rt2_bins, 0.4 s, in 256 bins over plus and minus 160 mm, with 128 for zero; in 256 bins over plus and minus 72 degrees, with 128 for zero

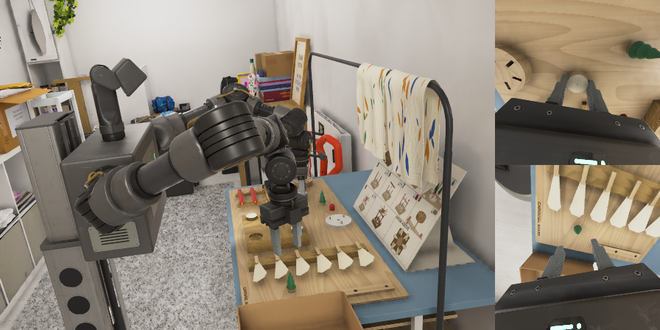R 467 -238 881, 0 0 -100, 89 46 0, 50. L 618 331 771, 0 0 -100, -25 -97 0, 36. Base. Camera 349 -1137 1407, 5 95 -32, 99 -8 -11

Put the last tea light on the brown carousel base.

0 128 128 128 128 128 128 139 115 109 160 128 128 118 179 128 128 128
